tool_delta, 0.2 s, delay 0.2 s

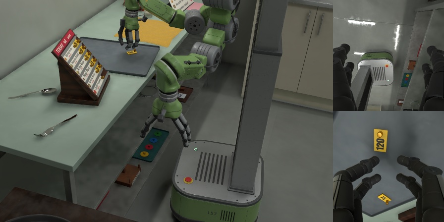R -152 858 1855, -11 99 1, 59 8 -80, 29, tips 18 -23 146, 18 23 147, -18 22 146, -18 -22 146. L 32 837 1105, 0 100 0, -96 0 28, 126, tips 18 74 147, 18 -74 147, -18 -74 147, -18 74 147. Base. Camera 927, 2 56 83, 100 -4 0

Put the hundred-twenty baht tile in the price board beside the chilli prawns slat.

R532475504492509513500t500500500i500500500m500500500r500501500 L500500500 B500500500
